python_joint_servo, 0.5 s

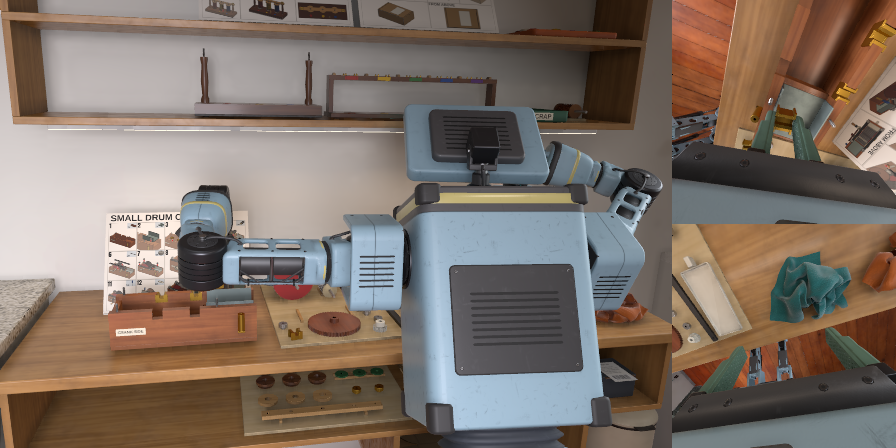R joints 139 49 -84 119 -63 103 -106, 381 -204 280, 0 0 -100, 0 -100 0, 110. L joints 112 100 -75 104 94 -102 -71, 333 589 167, 0 -1 -100, 97 24 0, 25. Torso joints 428. Base. Camera -1065 449 654, 96 -11 -24, -11 -99 2
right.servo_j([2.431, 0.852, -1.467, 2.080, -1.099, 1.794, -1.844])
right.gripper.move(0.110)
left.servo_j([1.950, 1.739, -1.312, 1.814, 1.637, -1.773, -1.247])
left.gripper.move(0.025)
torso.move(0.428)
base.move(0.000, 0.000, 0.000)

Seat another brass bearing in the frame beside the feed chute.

right.servo_j([2.426, 0.853, -1.470, 2.082, -1.103, 1.792, -1.845])
left.servo_j([1.970, 1.822, -1.430, 1.723, 1.598, -1.690, -1.562])
left.gripper.move(0.000)
torso.move(0.430)
